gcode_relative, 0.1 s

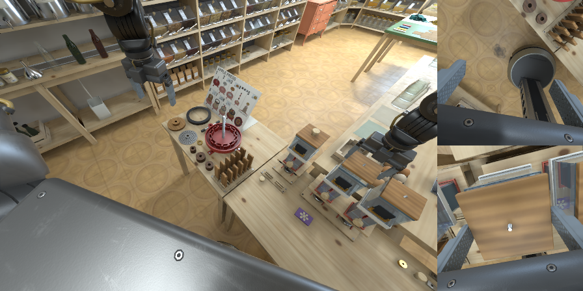R 562 -369 336, 0 0 -100, -53 -85 0, 99. L 471 361 509, 0 0 -100, 0 -100 0, 110. Base. Camera 120 24 832, 57 20 -80, 33 -94 0

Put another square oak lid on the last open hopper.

T1 G91 G1 X0.0 Y0.1 Z-2.2 A-0.3 B-0.6 C0.0 S95.0
